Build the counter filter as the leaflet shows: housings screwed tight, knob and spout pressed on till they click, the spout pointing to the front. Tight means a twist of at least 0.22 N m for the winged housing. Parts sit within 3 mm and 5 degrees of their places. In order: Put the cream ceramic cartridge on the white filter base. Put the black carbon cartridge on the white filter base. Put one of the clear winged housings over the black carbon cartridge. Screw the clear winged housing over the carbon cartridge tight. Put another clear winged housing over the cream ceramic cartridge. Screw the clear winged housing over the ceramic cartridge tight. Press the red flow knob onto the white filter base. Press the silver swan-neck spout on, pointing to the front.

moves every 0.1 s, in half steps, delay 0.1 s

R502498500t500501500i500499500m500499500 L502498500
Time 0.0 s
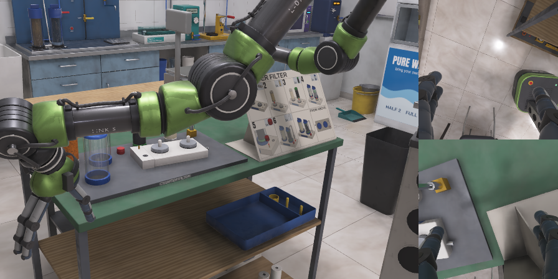C522 R518618627496600502591503540126t500425646i512574647m488574647e594556569 L431618423496600499558503581126t500575645i512426647m488426647e505547432

R502482500t500509500i500491500m500491500
R502456500t500512500i500488500m500488500
R502422500504496504500t500511500i500489500m500489500
R504394500509492507500t500510499i500490499m500490499
R498378496515486511500t500511500i500489500m500489500
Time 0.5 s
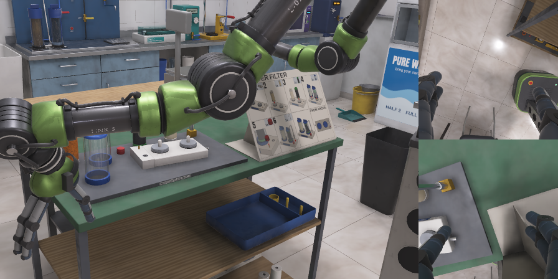C522 R518607627494600504591504542103t500439646i512559647m488559647e595556568 L430618423496600499558503581126t500575645i512426647m488426647e504547432

R488372495519482513500t500511500i500489500m500489500
R467376490521478514500t500512500i500488500m500488500
R445386488523478516500t500511500i500489500m500489500
R419408484525478518500t500511500i500489500m500489500
R398430480525478518500t500504500i500497500m500497500
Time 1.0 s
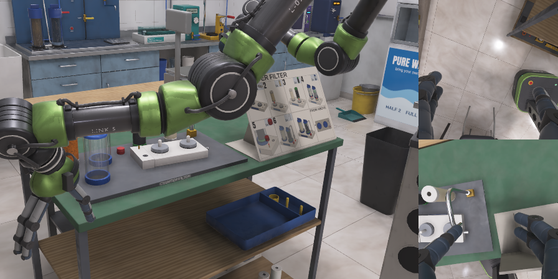C522 R510583626482597518583505555069t500456646i512542647m488542647e592556567 L430618422496600499558503581126t500575645i512426647m488426647e504547432

R384456479523480518500t500514498i500489499m500489499
R378476475521480516500t500503500i500498500m500498500
R376502475521482516500t500512498i500490499m500490499
R380526477521482516500t500496500i500502500m500502500
R392556480523482516500
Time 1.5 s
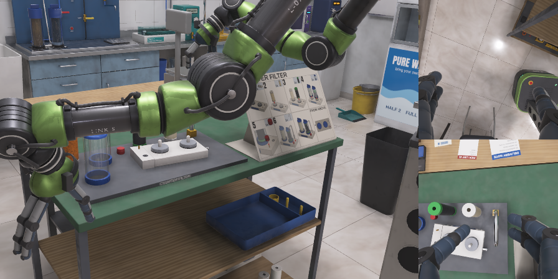C522 R483579621468590530574504567049t500467645i512534646m488534646e582552567 L430618422496600499558503581126t500575645i512426647m488426647e504547432

R410582483523482516500
R435604487521484514500
R453614489519486515500
R471608494513490511500
R488592497509494507500
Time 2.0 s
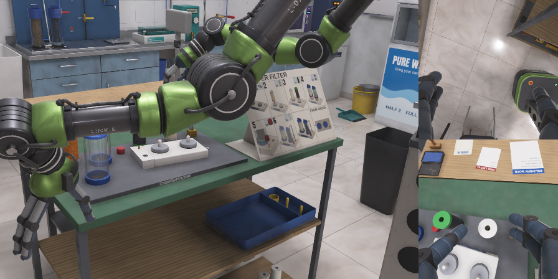C522 R468598619456582538565500576060t500461645i512538646m488538646e578550565 L430618422496600499558503581126t500575645i512426647m488426647e504547432

R498564500
R502536500
R504514500
hold
hold
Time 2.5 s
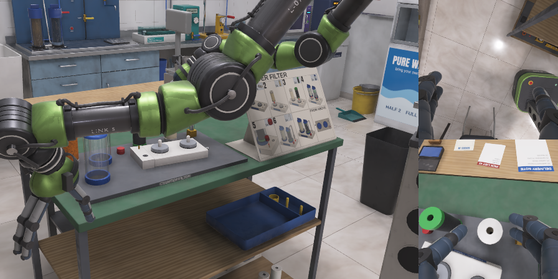C522 R467607619454580539565500576060t500461645i512538646m488538646e577550565 L430618422496600499558503581126t500575645i512426647m488426647e504547432

hold
hold
hold
R504498502
R506496502
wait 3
R502520500
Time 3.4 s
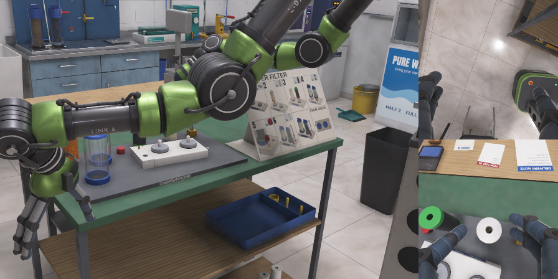C522 R468606619454580539565500576060t500461645i512538646m488538646e577550565 L430618422496600499558503581126t500575645i512426647m488426647e504547432

R502540500
R502560500
R504566500
R504564500
R504552500
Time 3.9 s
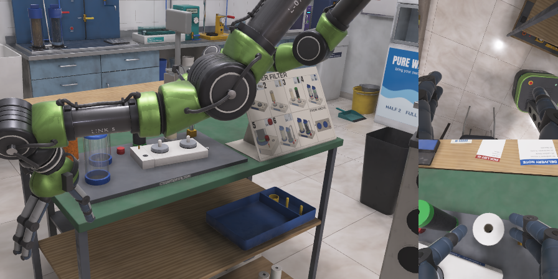C522 R467618619454580539565500576060t500461645i512538646m488538646e575548567 L430618422496600499558503581126t500575645i512426647m488426647e504547432

R504532500
hold
hold
hold
hold
Rt500505500i500495500m500495500
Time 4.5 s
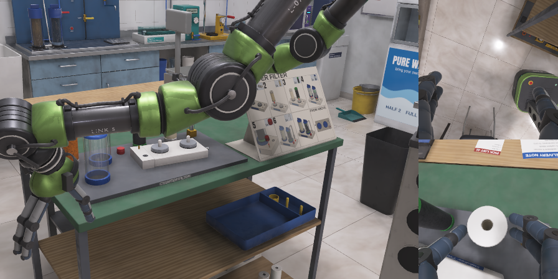C522 R467622619454580539565500576059t500461645i512538646m488538646e574547568 L430618422496600499558503581126t500575645i512426647m488426647e504547432

hold
Ri500495500m500495500
Rt500504500i500495500m500495500
Rt500505500i500495500m500495500
Ri500495500m500495500
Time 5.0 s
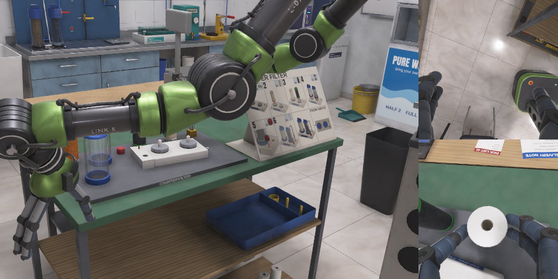C522 R467622619454580539565500576046t500468645i512531647m488531647e574547568 L430618422496600499558503581126t500575645i512426647m488426647e504547432

Rt500504500i500495500m500495500
Rt500500501i500499500m500499500
Rt500504499i500497499m500497499
Rt500509498i500494499m500494499
Rt500513497i500491498m500491498
hold
Rt500512497i500490498m500490498
hold
R504488500
R504470498
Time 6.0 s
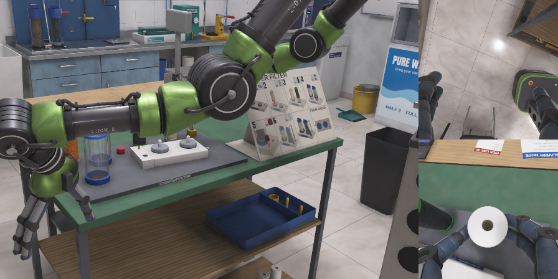C522 R467622619455580539565500576041t500471645i512528646m488529646e574547567 L430618422496600499558503581126t500575645i512426647m488426647e504547432

R511452485
R523442464500498500500
R540438441500496500500
R552438422500494500500
R559440409500494500500
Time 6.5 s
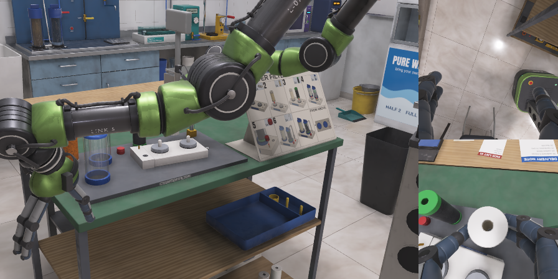C522 R472611610454580538563500577041t500471645i512528646m488529646e584555560 L430618422496600499558503581126t500575645i512426647m488426647e504547432

R561442405500494500500
R559446407500494500500
R556452414500494500500
R545472430
R531502456
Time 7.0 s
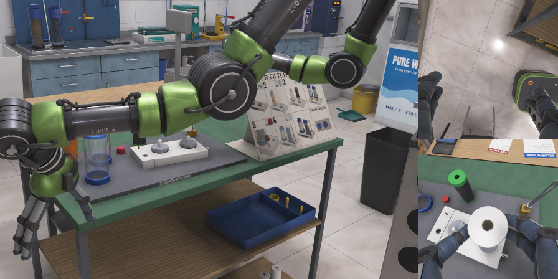C522 R484601591452580536560500580041t500471645i512528647m488529646e599562549 L430618422496600499558503581126t500575645i512426647m488426647e504547432

R516518477500498500500
R508518493
hold
hold
hold
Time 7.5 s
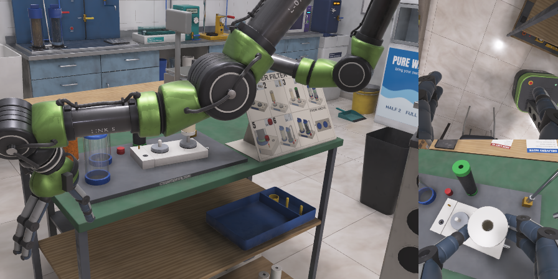C522 R485604589452580536559500580041t500471645i512528647m488529646e601562547 L430618423496600499558503581126t500575645i512426647m488426647e504547432

hold
R504500500500500502500
R504504500498500504500
R502508500
R502510500
R502512502
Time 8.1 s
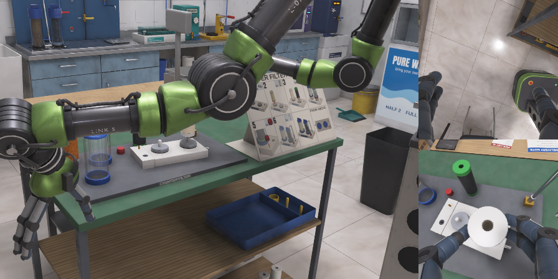C522 R485605589451580535559501580041t500471645i512528647m488529646e602562547 L430618422496600499558503581126t500575645i512426647m488426647e504547432

R504512502
R504512500
R504514500
R504496500
hold
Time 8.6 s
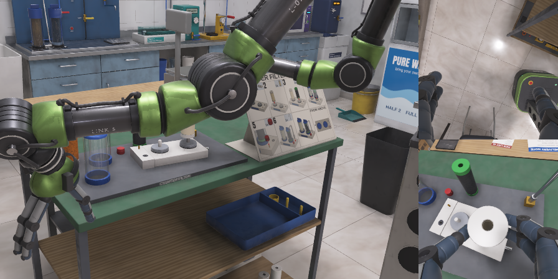C522 R485606589451580535559501580041t500471645i512528646m488529646e602562547 L431618422496600499558503581126t500575645i512426647m488426647e504547432

hold
hold
hold
R504498500
R504500500
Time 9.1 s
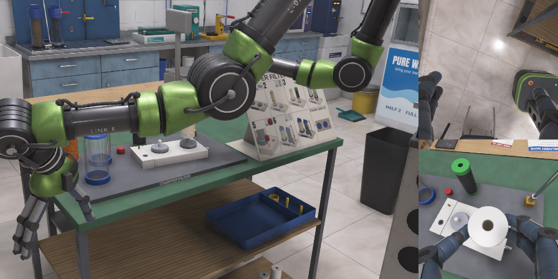C522 R485606589451580535559501580041t500471645i512529647m488529647e602562547 L430618422496600499558503581126t500575645i512426647m488426647e504547432

R504502500
R504504500
R502506500
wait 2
R504504500
R506502502
hold
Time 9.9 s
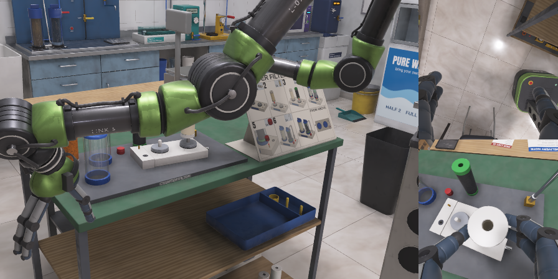C522 R485606589451580535559501580041t500471645i512529647m488529646e602562547 L430618422496600499558503581126t500575645i512426647m488426647e504547432

R504500500
R502498498
hold
R500498500
R500496504
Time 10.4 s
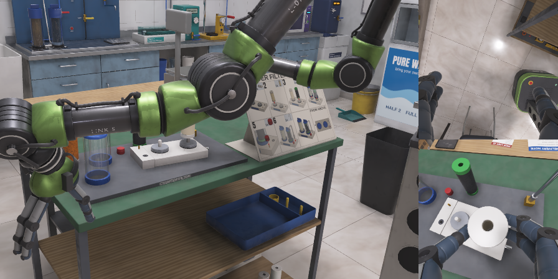C522 R485606589451580535559501580041t500471645i512529647m488529647e602562547 L430618422496600499558503581126t500575645i512426647m488426647e504547432

R500498504
R502502502
hold
R504504500
hold
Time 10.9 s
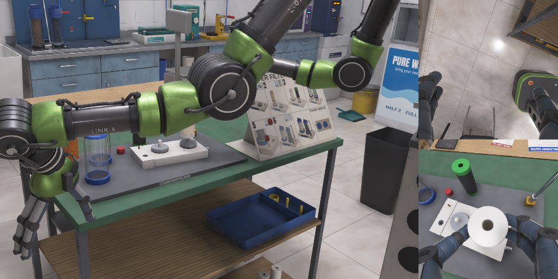C522 R485606589451580535559501580041t500471645i512529647m488529646e601562547 L430618422496600499558503581126t500575645i512426647m488426647e504547432

hold
hold
R506502504
hold
R506500502
R506498500
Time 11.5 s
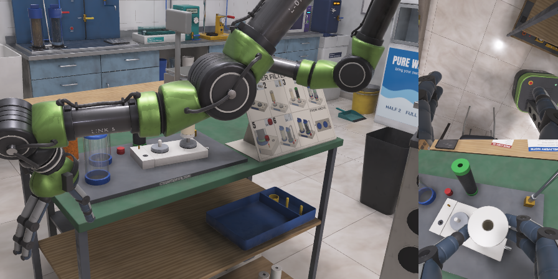C522 R485606589451580535559501580041t500471645i512529647m488529646e601562547 L430618422496600499558503581126t500575645i512426647m488426647e504547432

R508500499
R506498500
R504496498
R504500498
R502502500
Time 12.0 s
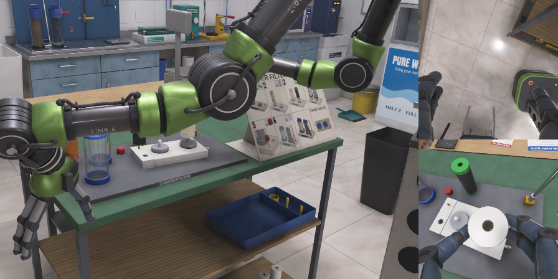C522 R485606589451580535559501580041t500471645i512529647m488529647e602562547 L430618422496600499558503581126t500575645i512426647m488426647e504547432

hold
R502504502
R502504500
hold
R504502498
R502500498
hold
R500498498
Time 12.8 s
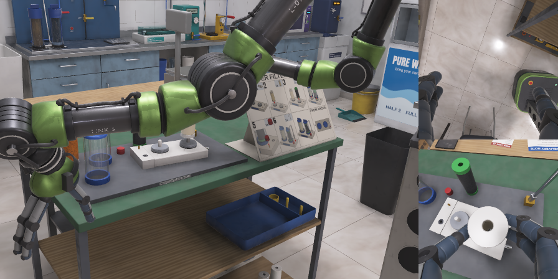C522 R485606588451580535559501580041t500471645i512529647m488529647e602562547 L430618422496600499558503581126t500575645i512426647m488426647e504547432

R498498498
hold
R498496502
R500498504
R502500502
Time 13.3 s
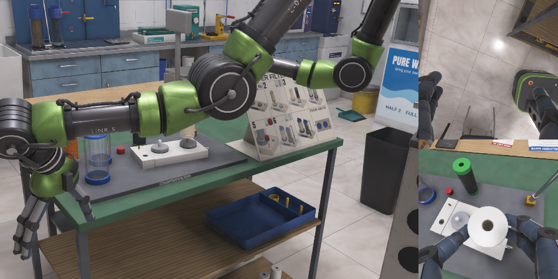C522 R485606588451580535559501580041t500471645i512529647m488529647e601562547 L430618422496600499558503581126t500575645i512426647m488426647e504547432

R504502500
R504504500
hold
R504504502
hold
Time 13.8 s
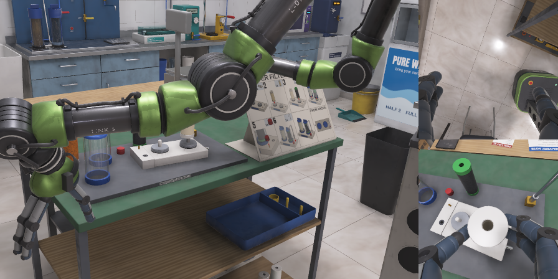C522 R485606588451580535559501580041t500471645i512529647m488529647e601562547 L430618422496600499558503581126t500575645i512426647m488426647e504547432

R502502504
R500502504
R502500504
R504498506
hold
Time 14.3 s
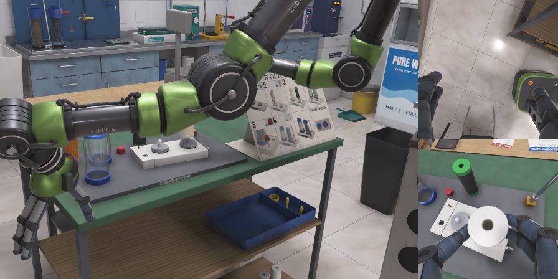C522 R484606589451580535559501580041t500471645i512529647m488529647e601562547 L430618422496600499558503581126t500575645i512426647m488426647e504547432

R506500504
R506498504
hold
R504500502
R502502500
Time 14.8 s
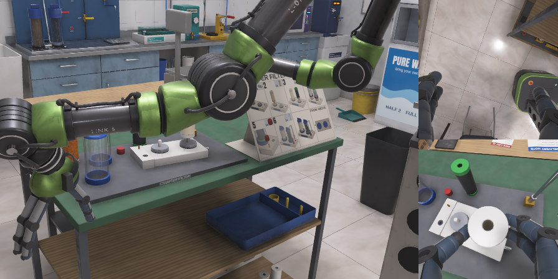C522 R485606590451580535559501580041t500471645i512529647m488529647e601562547 L430618422496600499558503581126t500575645i512426647m488426647e504547432

R500504500
hold
R504504500
hold
R506500500
R506500502
R506500502
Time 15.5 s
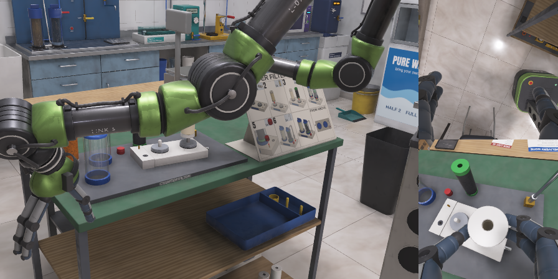C522 R485606589451580535559501580041t500471645i512529647m488529647e601562547 L430618422496600499558503581126t500575645i512426647m488426647e504547432

R508498501
R506500500
R506498500
R506496498
R504500498
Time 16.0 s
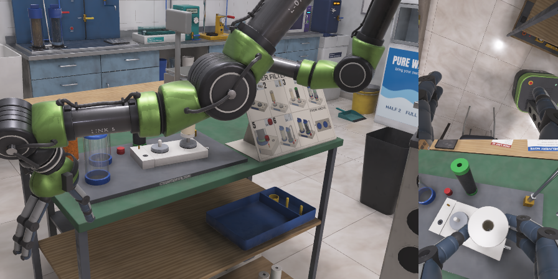C522 R486606589451580535559501580041t500471645i512529647m488529647e602562547 L430618422496600499558503581126t500575645i512426647m488426647e504547432

R502502500
hold
R502502500
R504504500
R504508500
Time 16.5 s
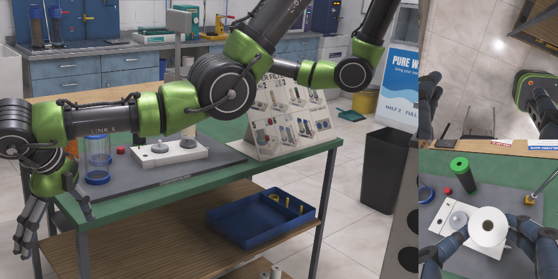C522 R486607589451580535559501580041t500471645i512529647m488529647e602562547 L430618422496600499558503581126t500575645i512426647m488426647e504547432

R504508500
R504508500
R504508500
R504508500
R502508502
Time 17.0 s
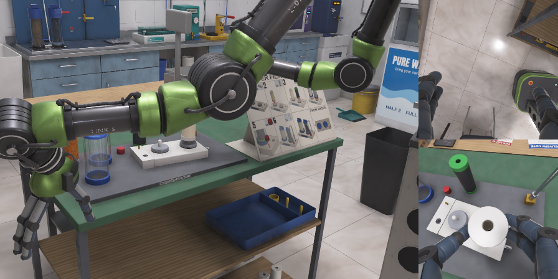C522 R486609589451580535559501580041t500471645i512529647m488529647e602562547 L430618422496600499558503581126t500575645i512426647m488426647e504547432

R502508502
R502506502
R504506500
R504508500
R504508500
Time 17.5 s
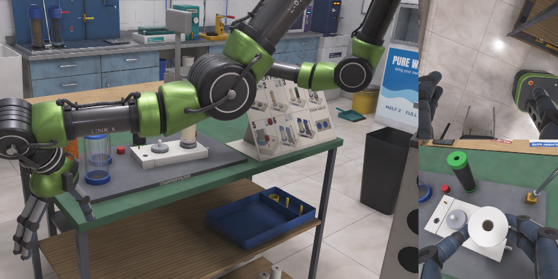C522 R486611589451580535559501580041t500471645i512529647m488529647e602562547 L430618422496600499558503581126t500575645i512426647m488426647e504547432

R504508500
R504510500
R504510500
R504512500500500500500
R504510500
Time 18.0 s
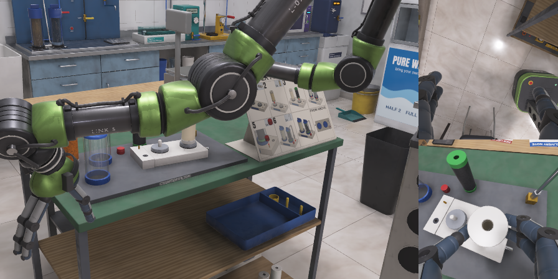C522 R485611589450579535559501580041t500471645i512528646m488529646e602562547 L430618422496600499558503581126t500575645i512426647m488426647e504547432

R506508502502500500500
R506506502
R506506500502500498500
R502498502500500500500
hold
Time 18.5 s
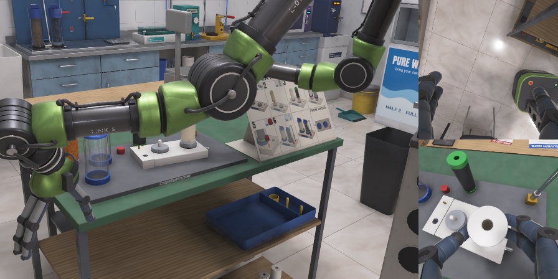C522 R485611589450579537559500580041t500471645i512528646m488528646e602562547 L430618422496600499558503581126t500575645i512426647m488426647e504547432

hold
hold
R504500500
Rt500510498 Lt500499500i500501500m500501500
Rt500505499i500495499m500495499 L500490504498500506500t500491500i500509500m500509500
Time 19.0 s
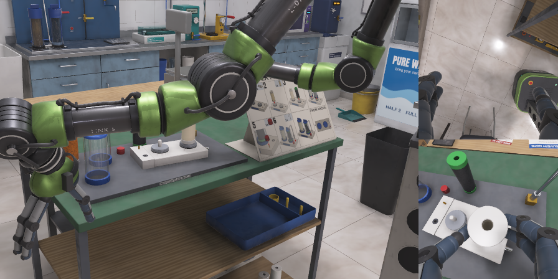C522 R485611589450579536559500580041t500471645i512528646m488528646e602562547 L430618422496600499558503581126t500575645i512426647m488426647e504547432

Rt500499500i500501500m500501500 L500484506499500510500t500488500i500512500m500512500
R502498502t500499500i500502500m500502500 Lt500489500i500511500m500511500
Rt500498500i500503500m500503500 Lt500489500i500511500m500511500
Rt500497500i500504500m500504500 Lt500489500i500511500m500511500
Rt500495500i500505500m500505500 L502496500t500489500i500511500m500511500
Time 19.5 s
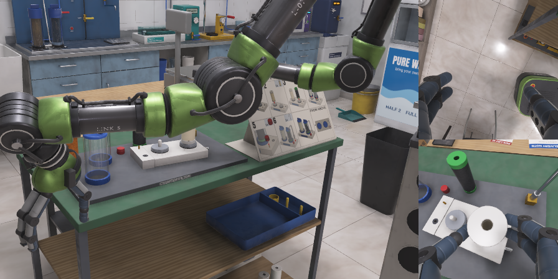C522 R485611589450579536559500580047t500467645i512531647m488531646e602562547 L430616423492600499558506581096t500557646i512444647m488444647e507549433

Rt500495500 Lt500489500i500511500m500511500
Rt500497500i500503500 Lt500489500i500511500m500511500
R504498500 Lt500489500i500511500m500511500
Lt500497500i500503500m500503500
Lt500487498i500510499m500510499
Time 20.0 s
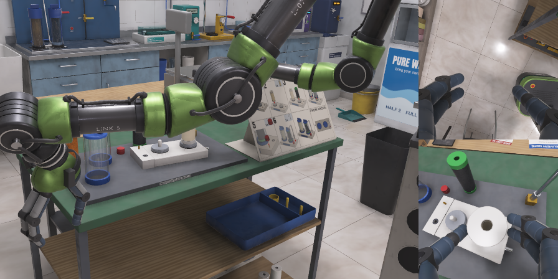C522 R485611589450579536559500580055t500463645i512535646m488535646e602562547 L430616423492600499558506581066t500542646i512459647m488459647e507549433

Lt500497500i500502500m500502500
Lt500487498i500511499m500511499
R502488502 L503496512498498506500t500503500i500499500m500499500
R504468502 L507492534499498516500
R512444503500502500500 L509484566504496524500t500506501
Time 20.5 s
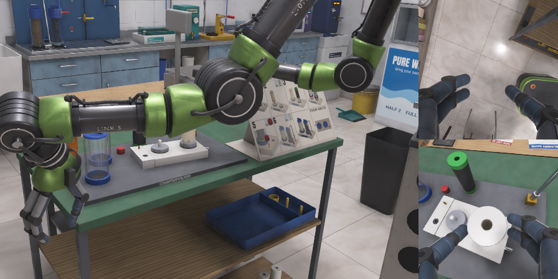C522 R485610589450579536559500580055t500463645i512535646m488535646e602562547 L430616425489599498557508582056t500537645i512464646m488464646e509550434

R529422508500504500500 L513476595508494525500
R549412516498506500500 L515468617512492523500
R572412525498510498500 L514466631514492521500
R586416530498512498500 L514466637515492517500
R595418531498514498500 L512466639515492513500
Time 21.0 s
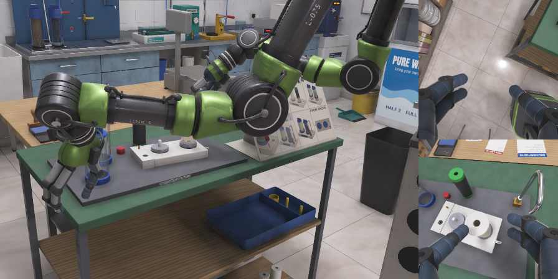C522 R497591593453579538564501577055t500463645i512535646m488535646e608564545 L432609451472596505551510586060t500539646i512462646m488462646e523558443

R597418531498514498500 L512466639515492511500
R599418531498514496500 L512466639515492511500
R599420533500514496500 L512466639515492511500
R599418533500516496500 L513466641513492511500
R599420533500516496500 L513466641513492511500
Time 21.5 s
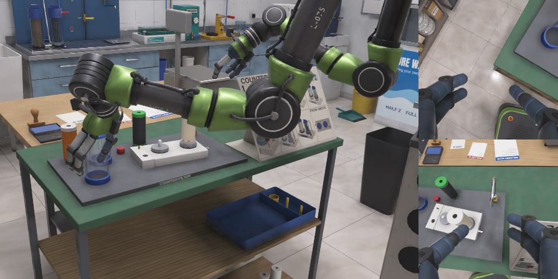C522 R516576599458581541570501571055t500463645i512535646m488535646e616564541 L433603478465593511545506589060t500539646i512462646m488462646e530561450

R597420531498514498500 L513466641513492513500
R588426529498512498500 L512466639513492515500
R578436524498512498500 L512466639511492517500
R558452520 L512466637511492517500
R535472511500506498500 L512468633513492517500
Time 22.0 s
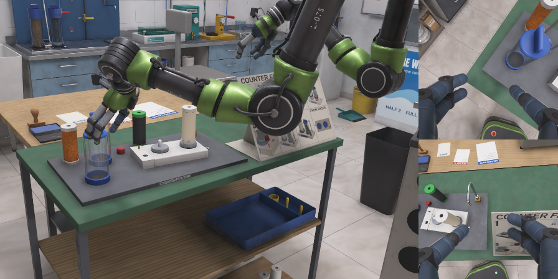C522 R534561605462582544577501564055t500463645i512535646m488535646e618564541 L435596510454587516538503592060t500539646i512462646m488462646e534561455

L511470622513492515500
L510476602511494513500
L507482572507496510500
hold
L503494514
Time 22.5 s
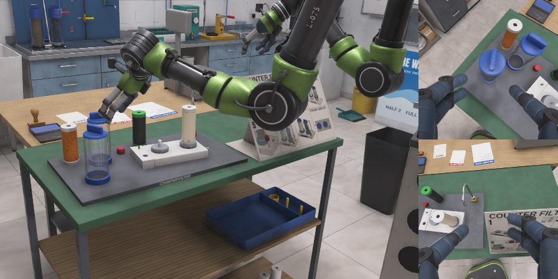C522 R535560606463582544577500563055t500463645i512535646m488535646e617564541 L436592527448583519535501594060t500539646i512462646m488462646e535561460

L502496502502500502500
hold
R502500498
hold
hold
R500500498
